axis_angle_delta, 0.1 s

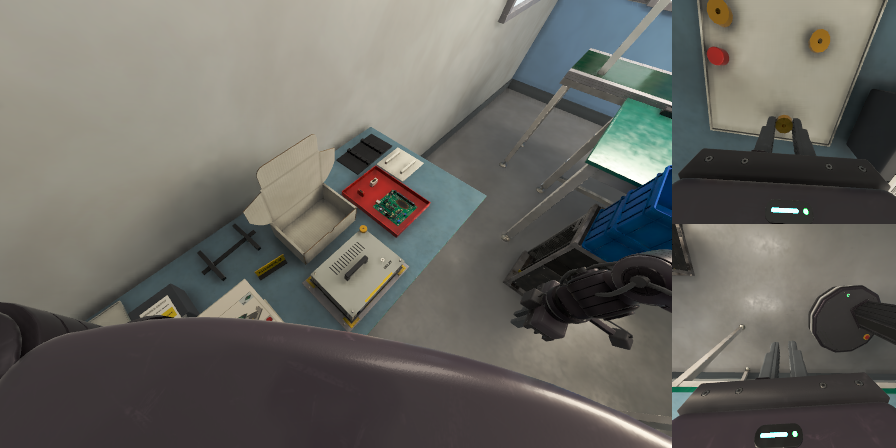R 308 -399 132, 0 1 -100, -87 49 0, 12. L 19 599 46, -1 0 -100, 86 -52 -1, 23. Base. Head 10 58. Camera 119 13 743, 52 9 -85, 17 -99 0

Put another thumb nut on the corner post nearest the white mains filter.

right position: 0.0 0.0 0.0; rotation: 0.98 0.00 0.19 0.1
left position: 1.8 -1.0 3.8; rotation: -0.06 0.08 1.00 0.5; gripper: 0.0
base: 0.0 0.0 0.0
head: -0.1 0.0
